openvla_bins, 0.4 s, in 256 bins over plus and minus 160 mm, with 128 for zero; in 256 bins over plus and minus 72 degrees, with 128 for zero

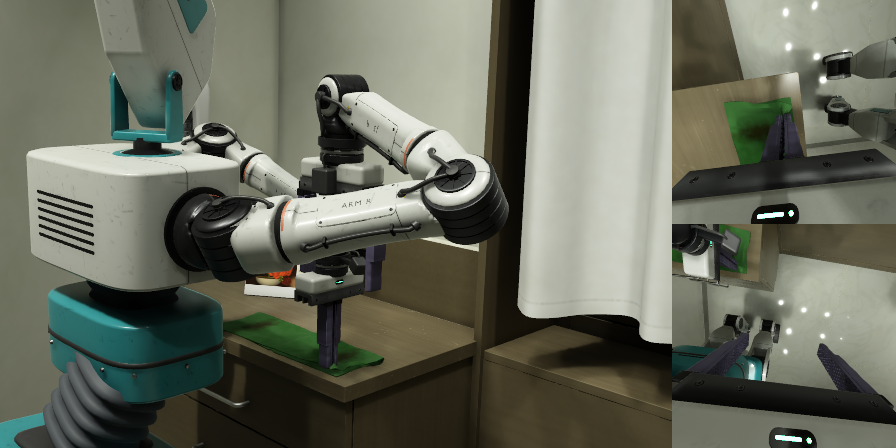R 5 72 1269, -2 98 20, 69 16 -71, 128. L -14 247 1558, -2 98 19, -72 12 -68, 3. Camera 1405, 2 -98 -20

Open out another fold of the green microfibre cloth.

128 128 128 128 128 128 255 133 111 129 128 128 128 0
